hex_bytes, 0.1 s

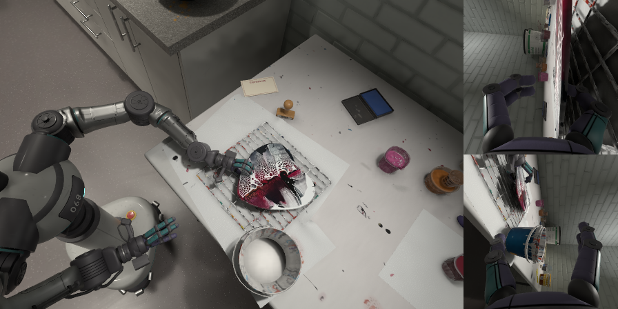R -121 623 129, 86 17 48, 15 -99 8, 83, tips 0 -50 96, 8 49 97, -8 49 97. L 73 725 311, 92 0 -39, 0 100 0, 27, tips 0 28 84, 8 -11 85, -8 -11 85. Camera 793, 1 89 46, 100 -2 0

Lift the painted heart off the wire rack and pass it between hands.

800800800800800800000800800800800800800800800800805807804800800800BB3800800800800812800800812800
